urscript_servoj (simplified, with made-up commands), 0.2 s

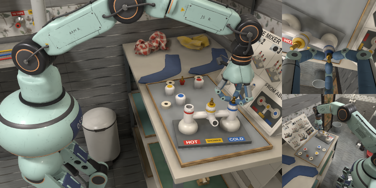R joints 8 51 51 1 70 -6, 646 -89 135, 0 0 -100, 100 -4 0, 20, tips 0 -18 132, 16 9 132, -16 9 132. Torso joints 280. Base. Camera 366 -806 645, -4 84 -54, 100 1 -6
servoj([0.1368, 0.8914, 0.8931, 0.0237, 1.2296, -0.1018])
rq_move(219)
set_thumb([0.000, -0.018, 0.132])
set_index([0.016, 0.009, 0.132])
set_middle([-0.016, 0.009, 0.132])
set_torso([0.280])
set_base([0.000, 0.000, 0.0000])

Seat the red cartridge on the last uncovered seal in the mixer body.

servoj([0.1274, 0.8466, 0.8908, 0.0219, 1.2773, -0.0907])
rq_move(218)
set_index([0.017, 0.010, 0.133])
set_middle([-0.016, 0.008, 0.132])
